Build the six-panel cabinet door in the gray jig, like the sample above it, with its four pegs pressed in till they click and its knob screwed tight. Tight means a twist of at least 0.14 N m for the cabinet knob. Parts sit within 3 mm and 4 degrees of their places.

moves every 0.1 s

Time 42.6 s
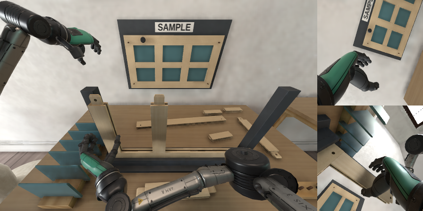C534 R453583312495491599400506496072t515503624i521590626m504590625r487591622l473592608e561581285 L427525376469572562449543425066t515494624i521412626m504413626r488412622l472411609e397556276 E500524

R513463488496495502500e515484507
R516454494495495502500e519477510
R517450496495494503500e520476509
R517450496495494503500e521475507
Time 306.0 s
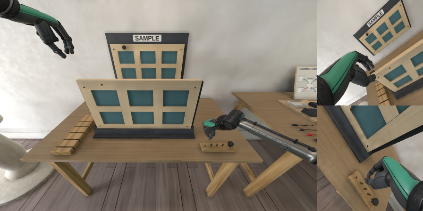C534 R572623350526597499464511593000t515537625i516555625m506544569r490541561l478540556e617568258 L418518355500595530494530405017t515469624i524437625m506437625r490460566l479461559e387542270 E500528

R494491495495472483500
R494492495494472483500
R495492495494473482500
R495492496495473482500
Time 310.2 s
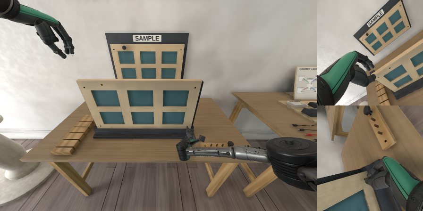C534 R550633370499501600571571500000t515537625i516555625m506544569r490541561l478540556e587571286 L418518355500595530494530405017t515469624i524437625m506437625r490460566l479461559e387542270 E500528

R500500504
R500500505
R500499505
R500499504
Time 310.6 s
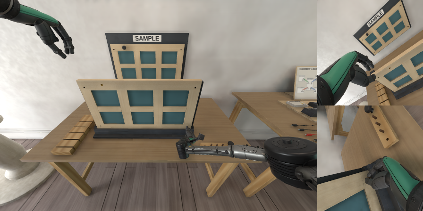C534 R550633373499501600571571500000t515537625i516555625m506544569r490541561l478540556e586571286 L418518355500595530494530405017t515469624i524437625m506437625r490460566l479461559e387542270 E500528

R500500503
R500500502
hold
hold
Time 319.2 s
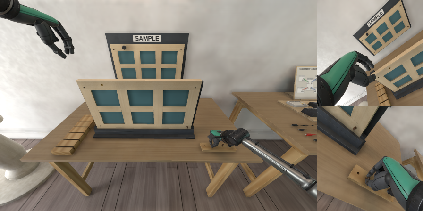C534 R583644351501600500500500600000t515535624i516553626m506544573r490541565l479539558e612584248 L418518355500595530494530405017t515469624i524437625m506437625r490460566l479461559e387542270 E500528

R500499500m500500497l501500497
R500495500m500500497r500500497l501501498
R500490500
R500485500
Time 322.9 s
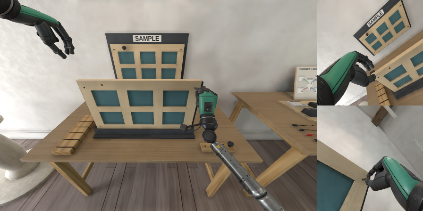C534 R549563368503500600500400500000t515535624i516553626m506544569r490541561l479540555e588605248 L418518355500595530494530405017t515469624i524437625m506437625r490460566l479461559e387543270 E500528

R497500505500504499500
R499500504
R500500503500501500500t502506499m500500499
R500499503
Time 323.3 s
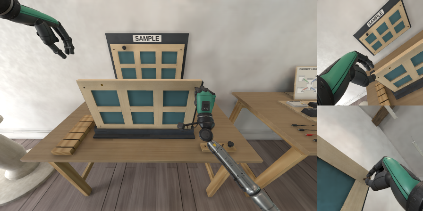C534 R548563370508500600499400500000t515535624i516553626m506544568r490541561l479540555e585606250 L418518355500595530494530405017t515469624i524437625m506437625r490460566l479461559e387543270 E500528

R500499504
R500500505
R500500505
R500499505
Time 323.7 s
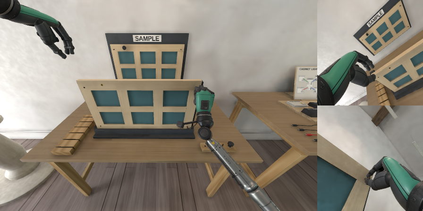C534 R548563372508500600499400500000t516536624i516553626m506544568r490541561l479540555e585605252 L418518355500595530494530405017t515469624i524437625m506437625r490460566l479461559e387543270 E500528

R500499504
R500500503
hold
hold
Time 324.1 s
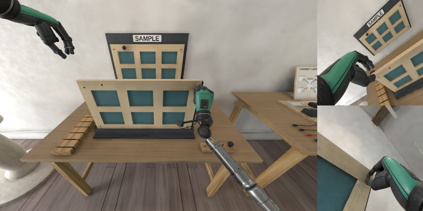C534 R548563374508500600499400500000t516536624i516553626m506544568r490541561l479540555e584605253 L418518355500595530494530405017t515469624i524437625m506437625r490460566l479461559e387543270 E500528

Rt500505499
hold
Rt500504499i501496499
Rt500501500i500498500
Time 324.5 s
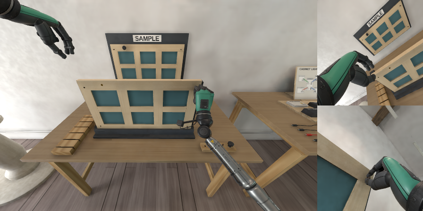C534 R548563374508500600499400500000t516536624i517553626m506544568r490541561l479540555e584605253 L418518355500595530494530405017t515469624i524437625m506437625r490460566l479461559e387543270 E500528

Rt500499500i500501500
hold
Rt501498499i500502499
Rt501498499i499506500
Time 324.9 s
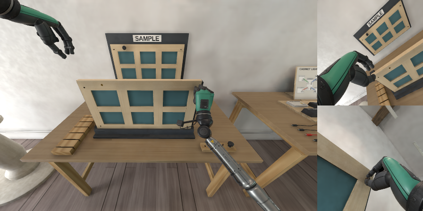C534 R548563374508500600499400500000t516533625i517552626m506544568r490541561l479540555e584605253 L418518355500595530494530405017t515469624i524437625m506437625r490460566l479461559e387543270 E500528

Rt500496499i498510500m500500501r500500501
Rt499494500i497518500m500500503r500500502l500500502
Rt499497501i499510499m500500505
Rt500501500i500503499m500499503r500500502
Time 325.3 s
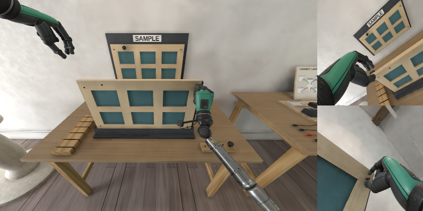C534 R548563374508500600499400500012t515528624i515566626m506544571r490541562l478540557e584605253 L418518355500595530494530405017t515469624i524437625m506437625r490460566l479461559e387543270 E500528

Rt500502500m500500502r500500502l500500502
R500500496m500500502r500500502
R500499492i500499500r500500502
R500496489l501500501
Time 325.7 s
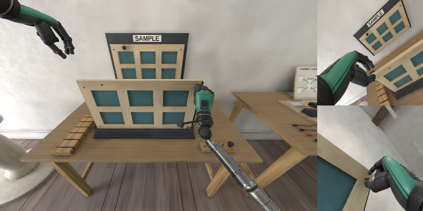C534 R548563372508500600499400500009t515530624i515564625m506543574r490541565l478540559e585605251 L418518355500595530494530405017t515469624i524437625m506437625r490460566l479461559e387543270 E500528

R500492489r500499501
R501491496r500499501l501499501
R501492503
R500494508
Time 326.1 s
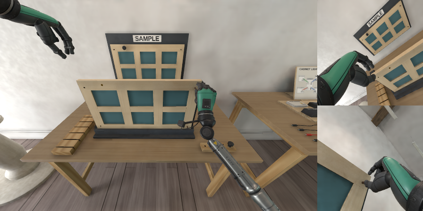C534 R549559370508500600499400500009t515530624i515564625m506543574r490540566l479539560e585606251 L418518355500595530494530405017t515469624i524437625m506437625r490460566l479461559e387543270 E500528

R500498509
R501500508
R501500509
hold
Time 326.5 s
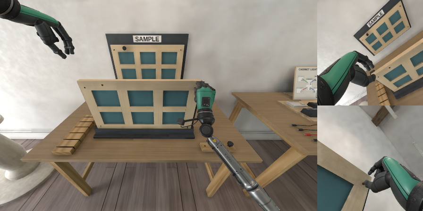C534 R548559373508500600499400500009t515529624i515564625m506543574r490540566l479539560e584605253 L418518355500595530494530405017t515469624i524437625m506437625r490460566l479461559e387543271 E500528

R501501509
Rt501502501
hold
hold
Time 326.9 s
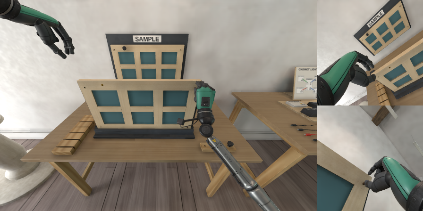C534 R548559372508501600499400501008t514530624i515564625m506543574r490540566l479539560e584606253 L418518355500595530494530405017t515469624i524437625m506437625r490460566l479461559e387543271 E500528

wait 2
Lt500504501i500495501m500503498
Rt502501500 Lt499516503i498482503m499514487
Lt500531501i498468501m499521469
Lt501535499i495467498m500513460
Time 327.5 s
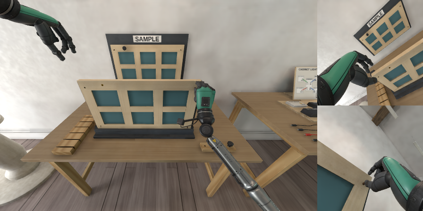C534 R548559372508501600499400501008t514530625i515564625m506543574r490540566l479539560e584606253 L418518355500595530494530405035t514485627i522418628m505452610r490460566l479461559e387543271 E500528

Lt501527496i495476495m501503467
Li494489497m501499481
hold
Rt503501500 Lm500501497
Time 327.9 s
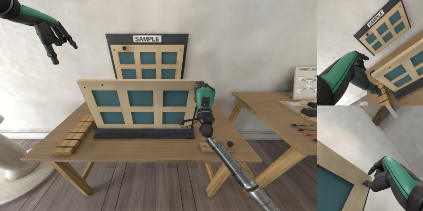C534 R548559372508501600499400501008t514530624i515564625m506543574r490540566l479539560e584606253 L418518355500595530494530405070t515511623i516395624m506456576r490460566l479461559e387543271 E500528

hold
Lt500501500
hold
hold
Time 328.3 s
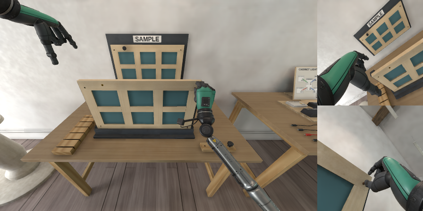C534 R548559372508501600499400501008t515530624i515564625m506543574r490540566l479539560e584606253 L418518355500595530494530405072t515512623i515395624m506456575r490460566l479461559e387543271 E500528

R502500508
R502500502
R504499494t502500500
R508488488500501501500t501501500
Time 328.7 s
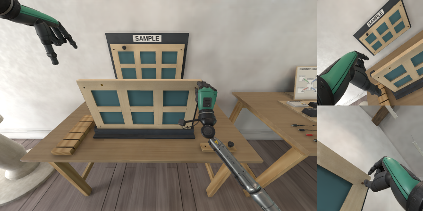C534 R549558369508501600499400501008t517531624i515564625m506543574r490540566l479539560e585606250 L418518355500596530494530405072t515512623i515395624m506456575r490460566l479461559e387542270 E500528

R513476485498502502500t499500500
R519464491496502502500t498500500
R522457500494502502500e504494513
R523454505493502503500e520481523
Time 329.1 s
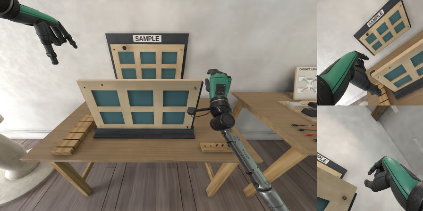C534 R558542368511508599503400507008t515531624i515564625m506543574r490540566l479539560e585605251 L418518355500595530494530405072t515512623i515395624m506456575r490460566l479461559e387542270 E500528

R523456506492501503500e533469525
R520462507488499502500
R516471506485497501500
R508487505484495500500
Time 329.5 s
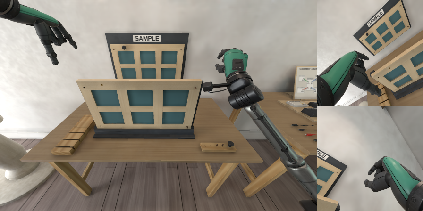C534 R566528371509526596505403525007t515531624i515564625m506543574r490540566l479539560e600590260 L418518355500595530494530405072t515512623i515395624m506456575r490460566l479461559e387542270 E500528

R501503505484493499500
R500513504483492499500
R503516502483493499500
R510516499483494499500
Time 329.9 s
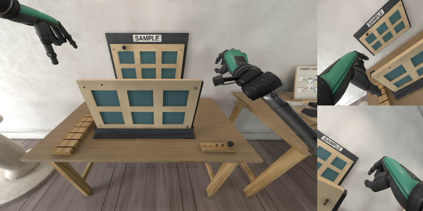C534 R567534372500549587499413549008t515531624i515564625m506543574r490540566l479539560e611577260 L418518355500595530494530405072t515512623i515395624m506456575r490460566l479461559e387542270 E500528

R517514497483495499500
R524511494483497499500
R529509492482499499500
R534508491482501499500
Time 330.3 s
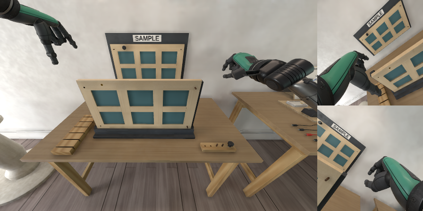C534 R578540369499570572497428569008t515531624i515564625m506543574r490540566l479539560e620565254 L418518355500595530494530405072t515512623i515395624m506456575r490460566l479461559e387542270 E500528

R536507491483502499500
R528504492487501499500e509480490
R518502494492501500500
R508501497496501500500
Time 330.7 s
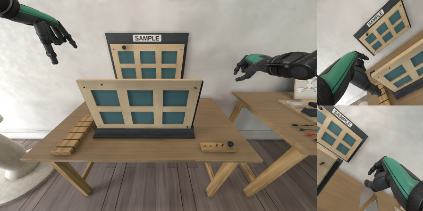C534 R589542365501580560498440580008t515531624i515564625m506543574r490540566l479539560e624556249 L418518355500595530494530405072t515512623i515395624m506456575r490460566l479461559e387542270 E500528

R502499500
hold
R500500500
hold
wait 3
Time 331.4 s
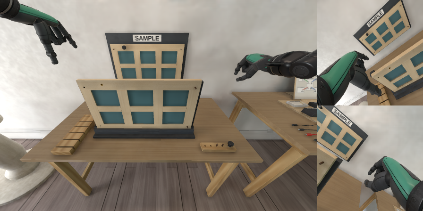C534 R589542365501581559498441581008t515531624i515564625m506543574r490540566l479539560e624556249 L418518355500595530494530405072t515512623i515395624m506456575r490460566l479461559e387542270 E500528

hold
B501494500
B502484500
B504474500
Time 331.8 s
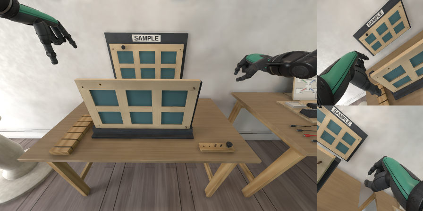C534 R589542365501581559498441581008t515531624i515564625m506543574r490540566l479539560e624556250 L418518355501595530495530405072t515512623i515395624m506456575r490460566l479461559e387542270 E500528

B506464500
B508455500
B509447500
B510442500
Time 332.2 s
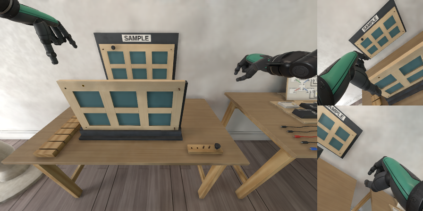C534 R589542365501581559498441581008t515531624i515564625m506543574r490540566l479539560e621556249 L418518355501595530494530405072t515512623i515395624m506456575r490460566l479461559e384542270 E500528

B510439501
B511438501
B511438500
B510441500
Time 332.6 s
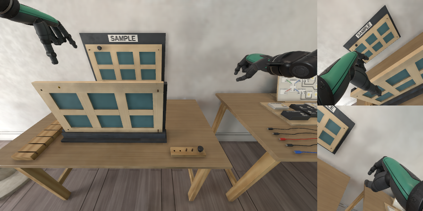C534 R589542365501581559498441581008t515531624i515564625m506543574r490540566l479539560e620556249 L418518355500595530494530405072t515512623i515395624m506456575r490460566l479461559e383542269 E500528

B509446500
B508452500
B506461500
B505471500
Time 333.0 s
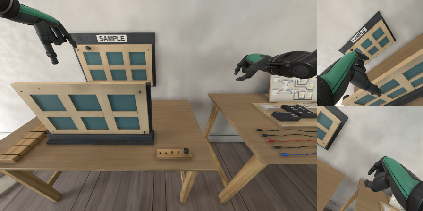C534 R589543365500581559498441581008t515531624i515564625m506543574r490540566l479539560e623556249 L418518355500595530494530405072t515512623i515395624m506456575r490460566l479461559e386542270 E500528

B503481500
hold
hold
hold
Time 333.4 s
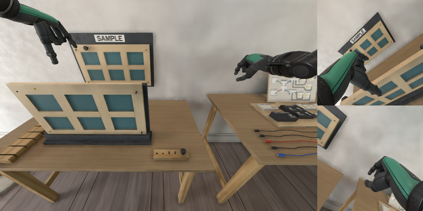C534 R589542365501581559498441581008t515531624i515564625m506543574r490540566l479539560e623556249 L418518355500595530494530405072t515512623i515395624m506456575r490460566l479461559e386542270 E500528

hold
hold
hold
hold
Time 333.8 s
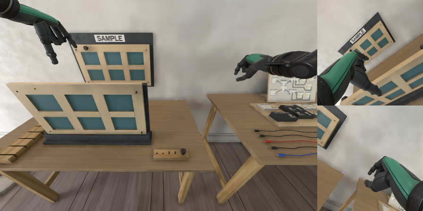C534 R589542365501581559498441581008t515531624i515564625m506543574r490540566l479539560e623556249 L418518355500595530494530405072t515512623i515395624m506456575r490460566l479461559e386542270 E500528

hold
hold
hold
hold
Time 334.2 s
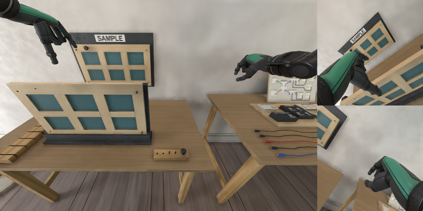C534 R589542365501581559498441581008t515531624i515564625m506543574r490540566l479539560e624556249 L418518355500595530494530405072t515512623i515395624m506456575r490460566l479461559e387542270 E500528

hold
hold
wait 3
L509508497t500492502i500508502
L518518493500499499500t500486502i500514502
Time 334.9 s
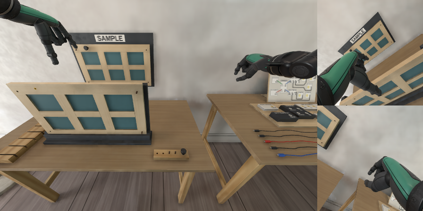C534 R589542365501581559498441581008t515531624i515564625m506543574r490540566l479539560e624556249 L419518355500595530495530405071t515512623i515395624m506456575r490460566l479461559e387543270 E500528

L527528490500498499500t500485501i500516501
L533534488500498499500t500489500i500511500
L536538488t500491499i500510499
L536538489500499499500t500489500i500511500
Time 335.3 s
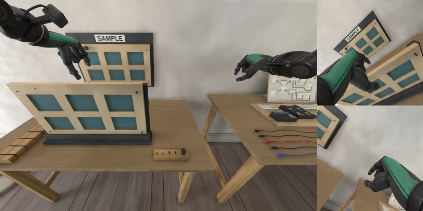C534 R589542365501581559498441581008t515531624i515564625m506543574r490540566l479539560e624556249 L433533350501595530497530405043t515494625i515414625m506456575r490460566l479461559e385549267 E500528

L536539489499499499500t500488500i500512500
L535539490t500489500i500512500
L534540491498500499500t500491500i500511500
L534541491497500499500t500491500i500505500
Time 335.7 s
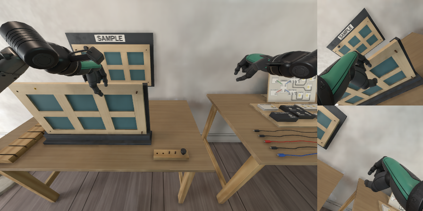C534 R589542365501581559498441581008t515531624i515564625m506543574r490540566l479539560e624556249 L447548346501595530499530405025t515482625i515428625m506457575r490460566l479461559e386556267 E500528

L533541492497500500500t500495500e509513508
L532542494496501500500t500497499i500506499m500500499r500500499l500500499
L532543495496502500500t500499500i500502500m501500500r499500500l501500500
L531543496496502500500t500498500
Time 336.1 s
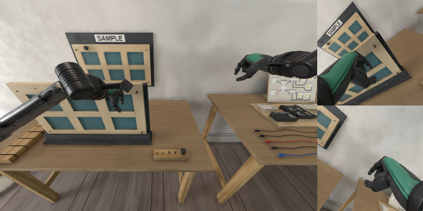C534 R589542365501581559498441581008t515531624i515564625m506543574r490540566l479539560e624556249 L463569342502597524498524403015t515475624i516434625m506457574r490460566l479461559e391563271 E500528

L530544496495502501500t500494499i500504499m500500499r500500499l500500499
L530544497494502501500t500499500i500501500m499500500r500499500l500500501
L531543498495501500500t500496499i500505499m499500499r500500499l500500499
L532543498495501500500t499501501i499498501m500500501r500500501l500500501e521517509
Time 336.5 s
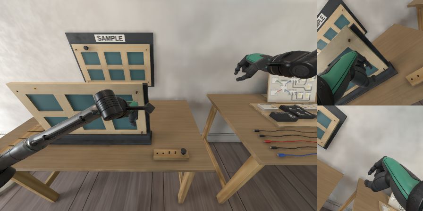C534 R589542365501581559498441581008t515531624i515564625m506543574r490540566l479539560e624556249 L477589340502599516495516401010t515472624i516436625m506457574r490460565l479461559e399572275 E500528

L532543498495501501500e523516510
L533541498495501501500e526517510
L536540499496500500500i500499500e529518509
L537538499496499500500e532516509
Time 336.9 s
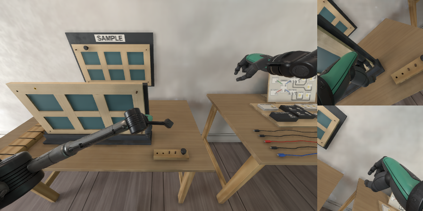C534 R589542365501581559498441581008t515531624i515564625m506543574r490540566l479539560e624556249 L492607339501600508494509401012t515473625i515434626m506457574r490460566l478461560e411579280 E500528

L538537499496498500500
L539536500497497500500
L537534500497497500500
L533532500497498500500
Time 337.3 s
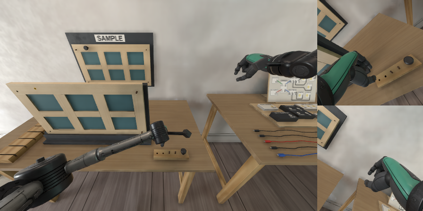C534 R589542365501581559498441581008t515531624i515564625m506543574r490540566l479539560e624556249 L508623339500600502498502400012t515473625i515434626m506457574r490460566l478461560e427586283 E500528

L525531500498499500500
L517530500499499500500e517507498
L508523500e509504498
L502514500
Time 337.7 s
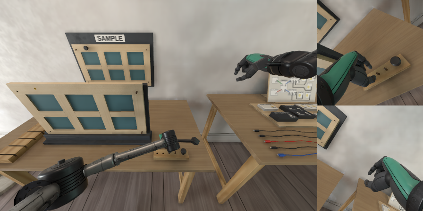C534 R589542365501581559498441581008t515531624i515564625m506543574r490540566l479539560e624556249 L516636339499600500499500400012t515473625i515434626m506457574r490460566l478461560e436589282 E500528

L500507500
hold
hold
hold
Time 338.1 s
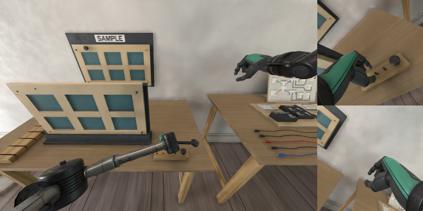C534 R589542365501581559498441581008t515531624i515564625m506543574r490540566l479539560e624556249 L517638339500600500499500400012t515473625i515434626m506457574r490460566l478461560e436589282 E500528

L500505499
L500510499t500495500i500504500
L501513499500500499500t500493500i500506500
L502512499t500493500i500506500
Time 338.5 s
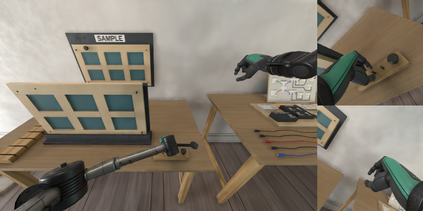C534 R589542365501581559498441581008t515531624i515564625m506543574r490540566l479539560e624556249 L517642338500600500499500400005t515468625i515438626m506457574r490460566l478461560e436591281 E500528

L501507499t500494500i500506500
Lt500494500i501506500
Lt500494500i501507500
hold
